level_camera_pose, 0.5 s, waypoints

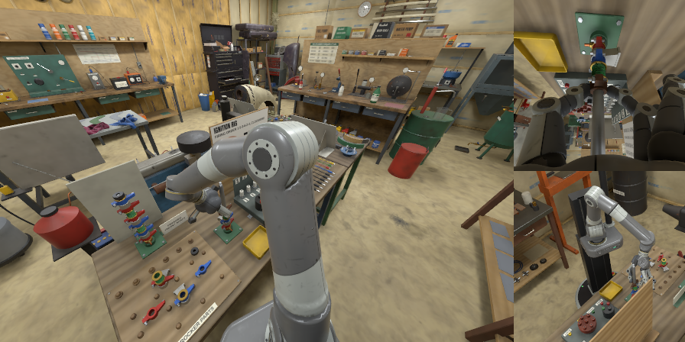R -152 606 524, 33 85 41, -75 -3 66, 27, tips 0 -28 176, 30 112 167, 0 23 178, -30 112 167. Camera 770, 0 60 80, 100 0 0
R462652381533585541425497566027t500500500i500500500m500500500r500500500

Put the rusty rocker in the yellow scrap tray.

R462632381533585541425497566012t500507498i500487508m500489496r500489507
